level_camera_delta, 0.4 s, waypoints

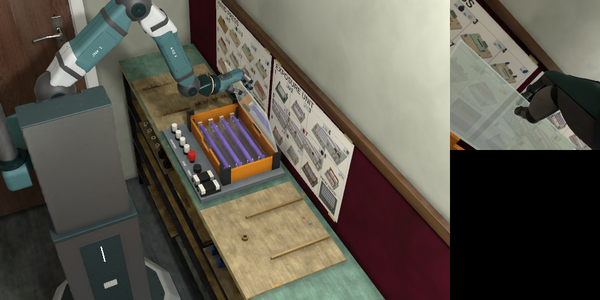R 79 1125 1517, 58 78 24, 70 -63 33, 1, tips 15 31 124, 22 47 124, 5 47 124. Base. Camera 2225, 0 68 73, 100 0 0

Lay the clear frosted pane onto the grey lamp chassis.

R499503501499499499499t501515495i498492497m500494496 B500500500
